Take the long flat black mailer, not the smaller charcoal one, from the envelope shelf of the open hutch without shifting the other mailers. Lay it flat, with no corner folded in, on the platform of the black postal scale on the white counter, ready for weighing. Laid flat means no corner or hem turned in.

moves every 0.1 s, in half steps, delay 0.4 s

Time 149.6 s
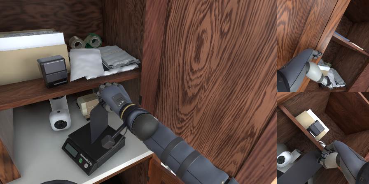C532 R473591375458559569450421536004t522538625i521551622m504563625r487568622l472575609e557585273 L407499322564531570563531429096t515512623i521394624m504394625r487393622l472396602e328541271

R498500499
hold
hold
hold
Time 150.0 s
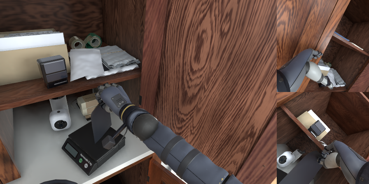C532 R472591375457559568450422536004t522538625i521551622m504563625r487568622l472575609e557584274 L407499322564530570563531429096t515512623i521394624m504394625r487393622l472396602e328541271

hold
hold
hold
hold
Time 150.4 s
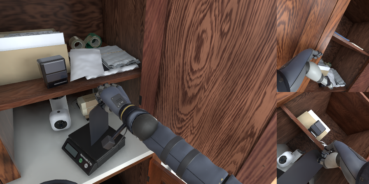C532 R472591375457559568450422536004t522538625i521551622m504563625r487568622l472575609e557584274 L407499322564530570563531429096t515512623i521394624m504394625r487393622l472396602e328541271

hold
hold
hold
hold
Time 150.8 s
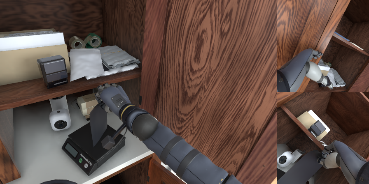C532 R472591375457559568450422536004t522538625i521551622m504563625r487568622l472575609e557584274 L407499322564530570563531429096t515512623i521394624m504394625r487393622l472396602e328541271

hold
hold
hold
hold
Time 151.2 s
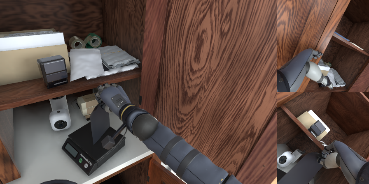C532 R472591375457559568450422536004t522538625i521551622m504563625r487568622l472575609e557584274 L407499322564530570563531429096t515512623i521394624m504394625r487393622l472396602e328541271

hold
hold
hold
hold
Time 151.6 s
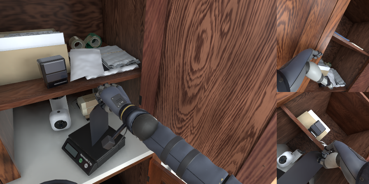C532 R472591375457559568450422536004t522538625i521551622m504563625r487568622l472575609e557584274 L407499322564530570563531429096t515512623i521394624m504394625r487393622l472396602e328541271

hold
hold
hold
hold
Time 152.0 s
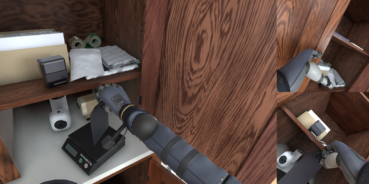C532 R472591375457559568450422536004t522538625i521551622m504563625r487568622l472575609e557584274 L407499322564530570563531429096t515512623i521394624m504394625r487393622l472396602e328541271

hold
hold
hold
hold
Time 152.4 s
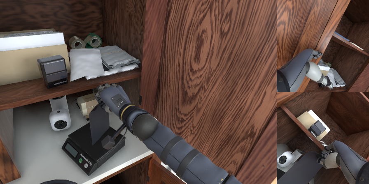C532 R472591375457559568450422536004t522538625i521551622m504563625r487568622l472575609e557584274 L407499322564530570563531429096t515512623i521394624m504394625r487393622l472396602e328541271

hold
hold
hold
hold
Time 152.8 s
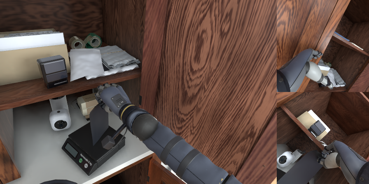C532 R472591375457559568450422536004t522538625i521551622m504563625r487568622l472575609e557584274 L407499322564530570563531429096t515512623i521394624m504394625r487393622l472396602e328541271

hold
hold
hold
hold
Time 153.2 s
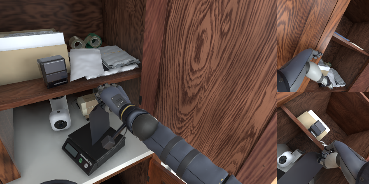C532 R472591375457559568450422536004t522538625i521551622m504563625r487568622l472575609e557584274 L407499322564530570563531429096t515512623i521394624m504394625r487393622l472396602e328541271

hold
hold
hold
hold
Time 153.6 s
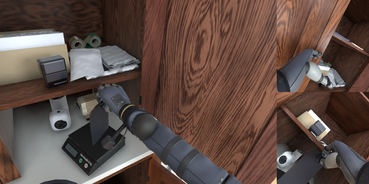C532 R472591375457559568450422536004t522538625i521551622m504563625r487568622l472575609e557584274 L407499322564530570563531429096t515512623i521394624m504394625r487393622l472396602e328541271

hold
hold
hold
hold
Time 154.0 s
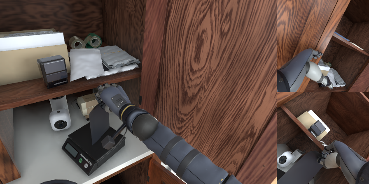C532 R472591375457559568450422536004t522538625i521551622m504563625r487568622l472575609e557584274 L407499322564530570563531429096t515512623i521394624m504394625r487393622l472396602e328541271

hold
hold
hold
hold
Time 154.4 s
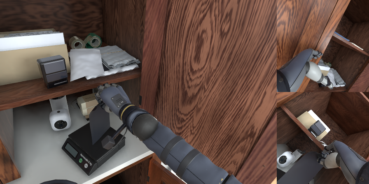C532 R472591375457559568450422536004t522538625i521551622m504563625r487568622l472575609e557584274 L407499322564530570563531429096t515512623i521394624m504394625r487393622l472396602e328541271

hold
hold
hold
hold
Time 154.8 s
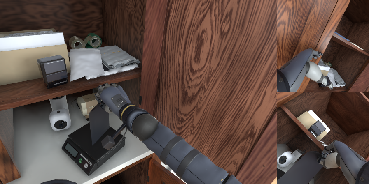C532 R472591375457559568450422536004t522538625i521551622m504563625r487568622l472575609e557584274 L407499322564530570563531429096t515512623i521394624m504394625r487393622l472396602e328541271

hold
hold
hold
hold
